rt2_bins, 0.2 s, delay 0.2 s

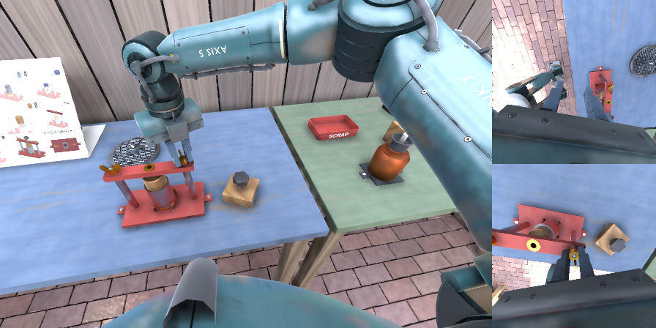R 468 62 1009, 0 -1 -100, 40 -92 1, 17. L 339 306 1157, -1 -1 -100, 94 -34 -1, 40. Base. Camera 109 -15 1327, 70 -13 -71, -18 -98 0

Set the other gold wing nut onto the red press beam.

0 128 127 128 129 128 63 153 128 128 128 128 128 128 162 128 128 128
